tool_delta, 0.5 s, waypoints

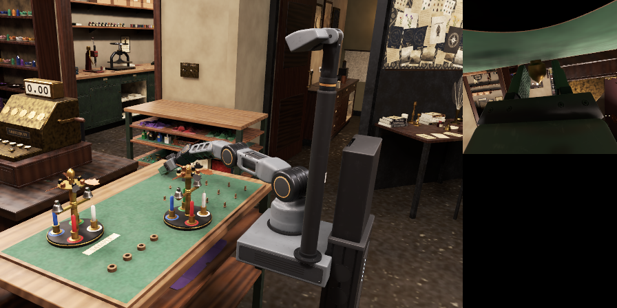R -308 693 1860, -72 60 34, -43 0 -90, 40. Base. Camera 731, 1 30 95, 100 -4 0

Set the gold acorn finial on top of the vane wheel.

R498501499500500500460 B500500500
